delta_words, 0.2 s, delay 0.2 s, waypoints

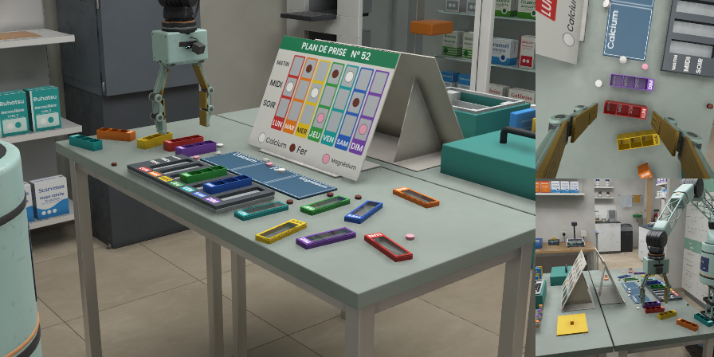R -225 480 2013, 0 100 0, -80 0 -61, 118. Base. Camera 546, 0 30 95, 100 1 0

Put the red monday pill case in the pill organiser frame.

R down 23 near 1 ccw 1 B500499500
